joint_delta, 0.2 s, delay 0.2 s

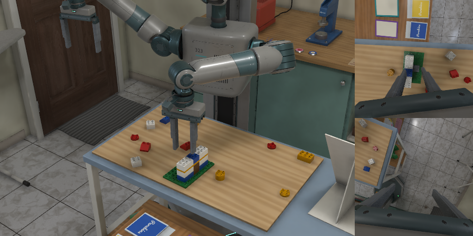R joints -5 126 31 105 -48 100 -149, 420 -432 270, 0 0 -100, 0 -100 0, 128. L joints 116 18 -109 69 -64 90 46, 706 119 113, 1 0 -100, -2 -100 0, 50. Torso joints 531. Base. Camera 1887 648 1009, -78 -36 -52, -41 91 -3

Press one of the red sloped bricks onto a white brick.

L556518453659547425910500 B500500500
